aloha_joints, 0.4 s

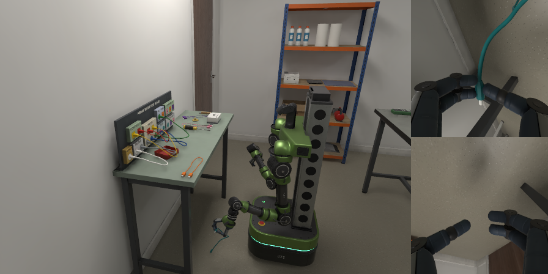R joints 43 -5 136 -53 -115 -99, 250 -518 382, 9 -28 -95, 85 52 -7, 26, tips 0 -22 130, 12 21 131, -12 21 131. L joints 19 -16 131 -17 -101 -39, 443 359 322, 73 10 -68, -65 42 -63, 6, tips 0 13 126, 12 -11 129, -12 -10 130. Torso joints 33. Base. Camera 154 1718 1544, 23 -90 -37, -97 -25 0
[0.336, -0.271, 2.294, -0.290, -1.757, -0.674, 0.05, 0.000, 0.013, 0.126, 0.012, -0.011, 0.129, -0.012, -0.010, 0.130, 0.756, -0.094, 2.369, -0.930, -2.005, -1.735, 0.21, 0.000, -0.022, 0.130, 0.012, 0.021, 0.131, -0.012, 0.021, 0.131, 0.033, 0.000, 0.000, 0.000]

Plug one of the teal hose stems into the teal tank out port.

[0.285, -0.276, 2.420, -0.538, -1.782, -1.310, 0.00, 0.000, 0.004, 0.121, 0.012, -0.004, 0.126, -0.012, -0.001, 0.125, 0.756, -0.095, 2.369, -0.930, -2.005, -1.735, 0.21, 0.000, -0.022, 0.129, 0.012, 0.021, 0.131, -0.012, 0.022, 0.131, 0.033, 0.000, 0.000, 0.000]
